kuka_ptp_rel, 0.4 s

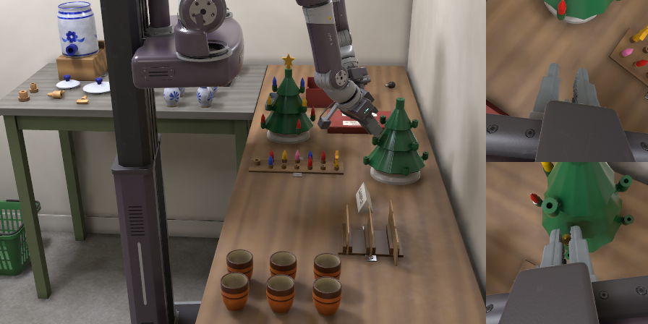R joints -6 23 80 64 -32 -29 10, 488 -89 137, 56 32 -76, 49 -87 0, 11. L joints 7 58 27 85 -89 -38 16, 486 104 117, 22 -60 -77, -94 -35 0, 20. Torso joints 916. Base. Camera 152 -1692 805, 0 91 -42, 100 -1 -3

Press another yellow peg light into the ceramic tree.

R: PTP_REL {A1 -0.03, A2 1.14, A3 -0.01, A4 -0.91, A5 0.23, A6 -0.17, A7 -0.23}
R: GRIP(0.4)
L: PTP_REL {A1 -0.01, A2 0.03, A3 -0.04, A4 -0.02, A5 -0.05, A6 0.01, A7 0.07}
